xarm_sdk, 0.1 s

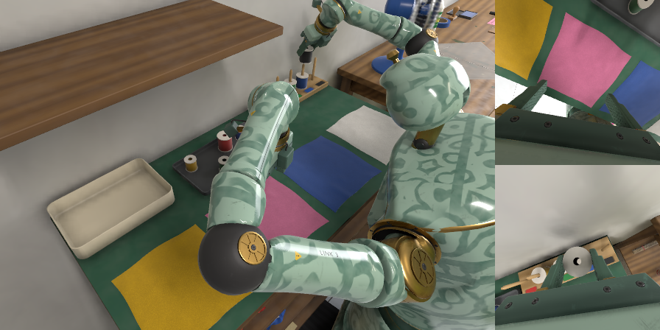R 649 -462 973, 49 -23 -84, -42 -91 1, 46. L 453 165 949, 0 0 -100, 0 -100 0, 110. Base. Camera 229 608 1480, 38 -61 -69, -85 -53 0
right.set_servo_cartesian([649.4, -462.1, 972.8, 179.6, -32.8, -24.7])
right.set_gripper_position(356)
left.set_servo_cartesian([452.6, 164.8, 949.3, 179.9, 0.1, 0.0])
left.set_gripper_position(850)
base.move(0.0, 0.0, 0.0)

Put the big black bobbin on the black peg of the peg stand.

right.set_servo_cartesian([642.4, -506.3, 972.0, 179.2, -32.8, -29.4])
right.set_gripper_position(325)
left.set_servo_cartesian([452.5, 164.8, 949.3, 180.0, 0.0, 0.1])
